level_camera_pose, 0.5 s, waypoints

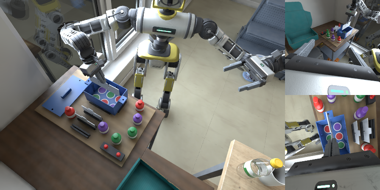R -156 646 484, 29 94 -16, -50 1 -86, 2. L 400 517 419, -93 32 -20, -15 17 97, 110. Base. Camera 837, 4 85 53, 100 -5 0
R461661371529594484450501414002 L600629355407532480485517597110 B500500500

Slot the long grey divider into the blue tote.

R461673371530594483450501413000
